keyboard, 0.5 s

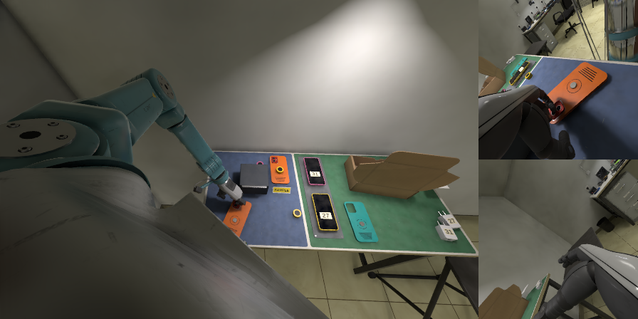R 497 626 -282, 12 -11 99, 99 11 -11, 96, tips 15 -12 123, 21 106 124, 4 106 125. L -37 713 337, -13 99 5, -92 -14 35, 28, tips 16 -17 107, 16 -76 107, 6 -43 74. Base. Head 42 52. Camera 730, 0 79 61, 100 0 0

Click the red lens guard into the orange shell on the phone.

L> f21 index 0 -1 1
